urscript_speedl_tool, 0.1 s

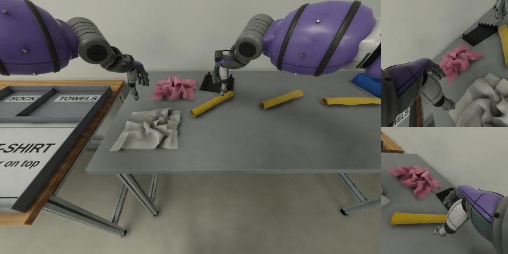R 111 270 485, -2 100 8, -18 -8 98, 68, tips 15 6 124, 21 87 125, 4 90 125, -13 90 122. L -188 272 464, 2 100 8, -19 8 -98, 72, tips 15 -3 125, 21 -89 125, 4 -90 125, -12 -90 122. Base. Head 0 46. Camera 1238, 0 72 70, 100 0 0

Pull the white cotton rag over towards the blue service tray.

speedl(in_tool([0.106, -0.011, 0.024, 0.00, 0.00, 0.00]), a=5) # right
rq_move(133) # right
set_thumb([0.000, 0.043, -0.001]) # right
set_index([0.000, -0.040, -0.001]) # right
set_middle([0.000, -0.037, 0.000]) # right
set_ring([0.000, -0.037, 0.000]) # right
speedl(in_tool([-0.025, 0.033, 0.028, 0.00, 0.00, 0.00]), a=5) # left
rq_move(119) # left
set_thumb([-0.001, -0.038, 0.002]) # left
set_index([0.000, 0.045, 0.002]) # left
set_middle([0.000, 0.038, 0.002]) # left
set_ring([0.000, 0.038, 0.000]) # left
set_base([0.000, 0.000, 0.00])
set_head([0.00, 0.00])
